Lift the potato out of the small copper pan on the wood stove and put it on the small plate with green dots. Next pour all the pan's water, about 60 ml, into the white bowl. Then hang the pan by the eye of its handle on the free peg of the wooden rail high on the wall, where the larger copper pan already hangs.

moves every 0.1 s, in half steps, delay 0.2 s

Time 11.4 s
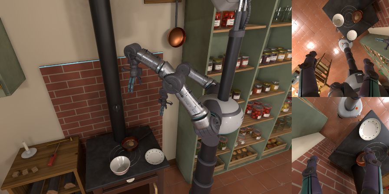C529 R529674512500600500453500412083t500450596i508549597m492549597e559587499 L486583430500600500547500588083t500550596i508451597m492451597e528569409

hold
R489488501496506505500t500504500i500496500m500496500 L497516518506504506500t500496500i500504500m500504500
R471468505488518511500t500507500i500493500m500493500 L486542545512508516500t500493500i500507500m500507500
R459456509484524516500t500510500i500490500m500490500 L485556562517512522500t500495500i500505500m500505500
R458454510484526516500t500510500i500490500m500490500 L483560567518514524500t500496500i500504500m500504500
R457454509484526516500t500509500i500490500m500490500 L480560566518512524500t500497500i500504500m500504500
R456454507482526517500t500507500i500489500m500489500 L479560565518512524500t500497500
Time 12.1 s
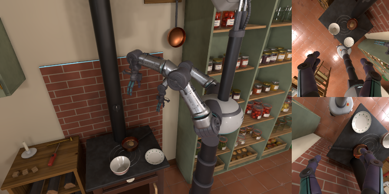C529 R522667513490599492442488419070t500459596i508540597m492540597e562585502 L483592441488599510553498585075t500544596i508457597m492457597e533566410

R456454507482526517500t500506500i500489500m500489500 L479560565520514523500t500499500i500501500m500501500
R457454509484526516500t500505500i500489500m500489500 L482560566520514523500t500492501i500507501m500507501
R457454509484526516500t500506500i500490500m500490500 L482560566519512526500t500501500i500501500m500501500
R456454507482526517500t500507500i500495500m500495500 L479560565519512526500t500497500i500503500m500503500
R456456507482526517500t500508499i500496499m500496499 L480562566518512524500t500502499i500498499m500498499
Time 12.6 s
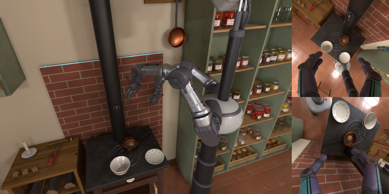C529 R509654516472594481428466440044t500469597i508524597m492524597e565585505 L477609459470591529564496577064t500538597i508463597m492463597e536567414

R457456509484526516500t500508499 L480562566518512524500
R457456509484526516500i500493498m500493498 L479560565518514524500
R456454507484526516500t500501500i500499500m500499500 L479560565520514523500
R457456506484524516500t500503500i500499500m500499500 L480558562520512523500i500499500m500499500
R462460506485522513500t500501500i500503501m500503501 L483554558517510522500
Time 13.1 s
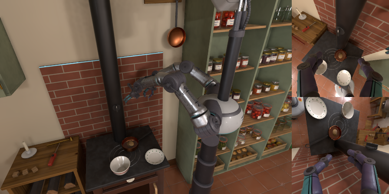C529 R497642518452585476423447466026t500479596i508517596m492517596e565587507 L471626478455575548573500568067t500540596i508462597m492462597e530574421

R475472505490516510500 L489538541512508516500
R489488501494508506500 L496516516
hold
hold
hold
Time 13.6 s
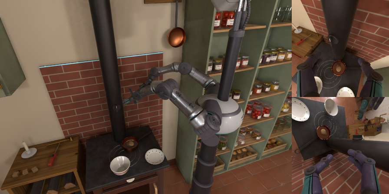C529 R489635519441577475424437483027t500480596i508519597m492519597e563588506 L468636489450563559578503563067t500540596i508461597m492461597e524586426

L500502500
R502506499e498504497 L500506500e499508498
R502514499e498514497 L502512499e500514500
R500520500e500522500 L502520499e500522500
R500526500e500528500 L500528500e500528500
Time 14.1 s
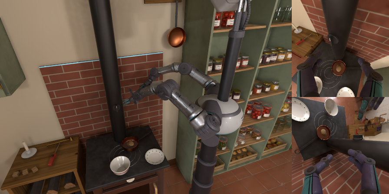C529 R489636519441577475424437483028t500480596i508519597m492519597e563589506 L468637489450563559578503563067t500540596i508461597m492461597e524586426

R500534500e500534500 L500534500e500536500
R502540499e500540500 L500540500e500540500
R502546499e501542502 L502544499e500544500
R500550500e499546503 L502550499e498546501
R500548500e498544501 L500548500e498544501
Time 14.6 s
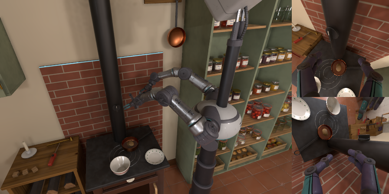C529 R489645519441577475424437483028t500480596i508519597m492519597e563597506 L468647489450563559578503563067t500540596i508461597m492461597e524595426

R500542500e500538500 L500540500e500540500
R502534499e502536499 L502534499e500536500
R502534499e502538499 L502536499e502538499
R502538499e500540500 L500538500e500540500
R499542498e500540500 L500540500e500540500
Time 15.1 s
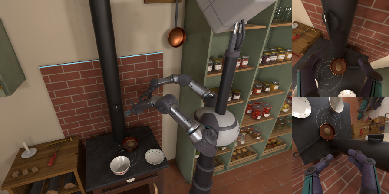C529 R489657519441577475424437483028t500480596i508519597m492519597e563609506 L468659489450563559578503563067t500540596i508461597m492461597e523606427

R500540500e500538500 L500538500e500538500
R502536499e500538500 L502536499e500538500
R502538499e500540500 L502540499e500540500
R500540500e500540500 L500540500e500540500
R500536500e500536500 L500534500e500536500
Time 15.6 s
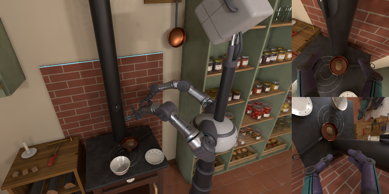C529 R489668519441577475424437483028t500480596i508519597m492519597e563620506 L468670489450563559578503563067t500540596i508461597m492461597e523617427

R500534500e500536500 L502534499e500536500
R502536499e500538500 L502536499e500538500
R502538499e500538500 L500538500e500540500
R500536500e500538500 L500538500e500540500
R500536500e500538500 L500538500e500538500
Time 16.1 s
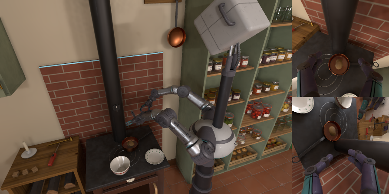C529 R490679519441577475424437483028t500480596i508519597m492519597e563630506 L468680489450563559578503563067t500540596i508461597m492461597e523628427

R500538500e500538500 L502536499e500538500
R502538499e500538500 L502536499e500538500
R501540497e500540500 L500540500e500540500
R500540500e500540500 L499540498e500540500
R500538500e500538500 L499538498e500538500
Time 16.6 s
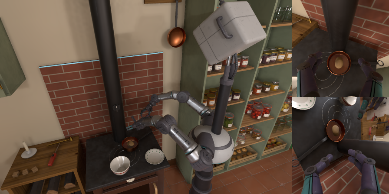C529 R490690519441577475424437483028t500480596i508519597m492519597e563641506 L468691489450563559578503563067t500540596i508461597m492461597e523639426

R500534500e500536500 L500534500e500538500
R500536500e500538500 L502538499e500538500
R502538499e500538500 L502536499e500538500
R502538499e502538499 L500536500e500540500
R500540500e500540500 L500540500e500542500
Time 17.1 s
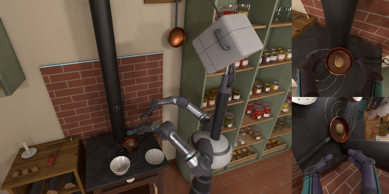C529 R489700519441577475424437483028t500480596i508519597m492519597e563652506 L468702489450563559578503563067t500540596i508461597m492461597e523649427

R500538500e500540500 L500540500e500540500
R500538500e500538500 L500538500e500540500
R502538499e500538500 L502538499e500538500
R502538499e500538500 L502538499e500538500
R500536500e500538500 L500536500e500538500
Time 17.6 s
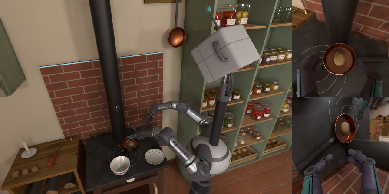C529 R489711519441577475424437483028t500480596i508519597m492519597e563663506 L468713489450563559578503563067t500540596i508461597m492461597e523660427

R500536500e500538500 L500536500e500538500
R500536500e500538500 L502536499e502538499
R500530500e502536499 L502530499e502536499
R500524500e501530497 L500524500e502530499
R500516500e502520499 L500516500e502522499
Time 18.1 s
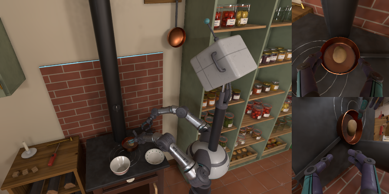C529 R489721519441577475424437483028t500480596i508519597m492519597e563673506 L468723489450563559578503563067t500540596i508461597m492461597e523671426

R500510500e502510499 L500510500e500512500
Re500504500 Le500504500
hold
hold
L489530513
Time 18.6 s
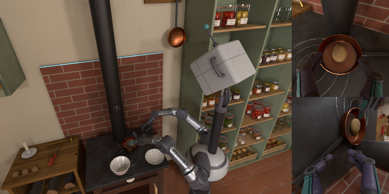C529 R489724519441577475424437483028t500480596i508519597m492519597e563678506 L468726489450563559578503563067t500540596i508461597m492461597e524676426

L476558527
L472560532
L475550528
L479538524
L485526518
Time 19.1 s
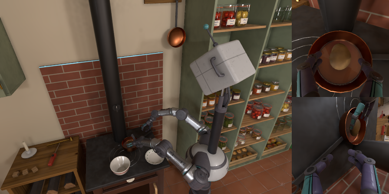C529 R489725519441577475424437483028t500480596i508519597m492519597e563678506 L463737494450563559578503563067t500540596i508461597m492461597e521688431

L493514511
hold
hold
hold
Lt500498500i500502500m500502500
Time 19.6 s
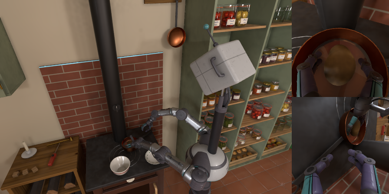C529 R489725519441577475424437483028t500480596i508519597m492519597e563678506 L460742498450563559578503563067t500540596i508461597m492461597e520704433

Lt500495500i500505500m500505500
Li500505500m500505500
Li500505500m500505500
Lt500498500i500505500m500505500
Li500505500m500505500
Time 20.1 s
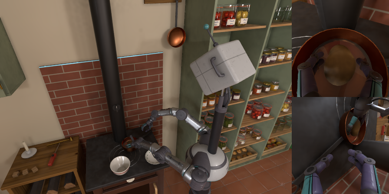C529 R489725519441577475424437483028t500480596i508519597m492519597e563678506 L460742498450563559578503563059t500535596i508465597m492465597e520703433

Lt500498500i500505500m500505500
Lt500497500i500505500m500505500
Lt500496500i500505500m500505500
Lt500496500i500505500m500505500
Lt500496500i500505500m500505500
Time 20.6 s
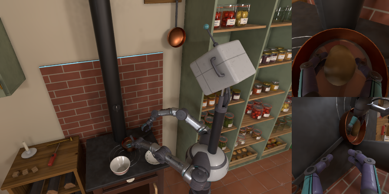C529 R489725519441577475424437483028t500480596i508519597m492519597e563678506 L460742498450563559578503563049t500533596i508472597m492472597e520703433

Lt500501500i500505500m500500501
Lt500497500i500503500m500503500
Lt500490499i500506499m500507499
Lt500484498i500510498m500511498
Lm500511498
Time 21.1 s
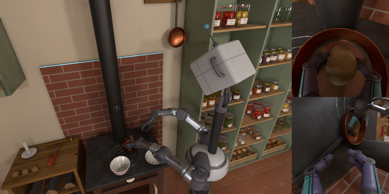C529 R489725519441577475424437483028t500480596i508519597m492519597e563678506 L460742497450563559578503563045t500531596i508475597m492475597e520703433

L502496499t500484498i500512498m500513498
L503478498i500513498
L502454496
L505434493
L507424489
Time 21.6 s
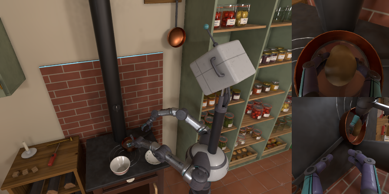C529 R489725519441577475424437483028t500480596i508519597m492519597e563678506 L460739497450563559578503563042t500529596i508476597m492475597e520701433

L507450492
L505482497
hold
hold
L522496483500504500500
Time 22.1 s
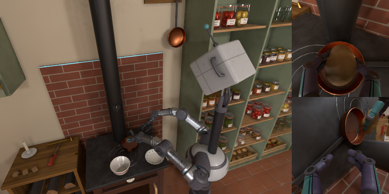C529 R489725519441577475424437483028t500480596i508519597m492519597e563678506 L462727496450563559578503563042t500529596i508476597m492475597e521688431

L547494466500508500500
L561492458500510500500
L572494452500516500500
L582498446499524498500
L587500443499530498500
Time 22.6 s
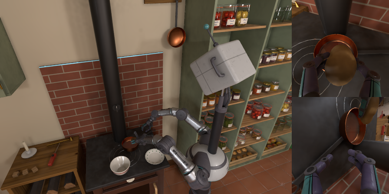C529 R489725519441577475424437483028t500480596i508519597m492519597e563678506 L472725489453563562581503558042t500529596i508476597m492475597e524675426

L588504440500534500500
L588510440500536500500
L585516442499536498500
L579526448499530498500
L566534455499524498500
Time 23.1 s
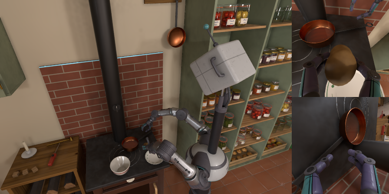C529 R489725519441577475424437483028t500480596i508519597m492519597e563678506 L496726473474563573595503532042t500529596i508476597m492475597e521663404

L540524473
L513508490500504500500
hold
hold
L500514500
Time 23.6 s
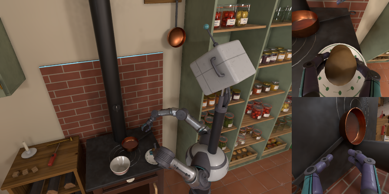C529 R489725519441577475424437483028t500480596i508519597m492519597e563678506 L508732466485563576598503518042t500529596i508476597m492475597e518664394

L500528500
L500532500
L500528500
L500522500
L500516500
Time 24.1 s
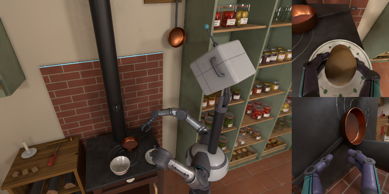C529 R489725519441577475424437483028t500480596i508519597m492519597e563678506 L508737466485563576598503518042t500529596i508476597m492475597e515668396

L501510497
hold
hold
hold
Lt500492499i500506499m500507499
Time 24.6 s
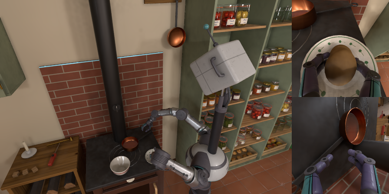C529 R489725519441577475424437483028t500480596i508519597m492519597e563678506 L508741465485563576598503518042t500529596i508476597m492475597e513671397

Lt500499500i500501500m500501500
Lt500501500i500499500m500499500
hold
Lt500501500i500499500m500499500
Li500499500m500499500
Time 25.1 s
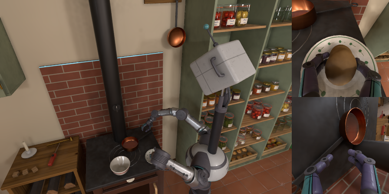C529 R489725519441577475424437483028t500480596i508519597m492519597e563678506 L508741465485563576598503518045t500531596i508475597m492474597e513671397

Lt500504500i500495500m500495500
Lt500508500i500490500m500491500
Lm500491500
Lt500503500
hold
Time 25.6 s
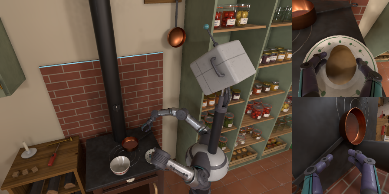C529 R489725519441577475424437483028t500480596i508519597m492519597e563678506 L508740465485563576598503518058t500537596i508468597m492468597e513671397

Lt500499500
L502484499t500499500i500499500
L501458495
L501440490
L503434489
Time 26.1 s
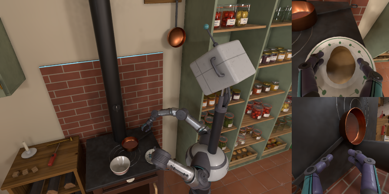C529 R489725519441577475424437483028t500480596i508519597m492519597e563678506 L508738465485563576598503518062t500538596i508464597m492464597e514670397

L502448492
L502476496
hold
hold
R495500491 L481478488492504509500t500498500i500501500
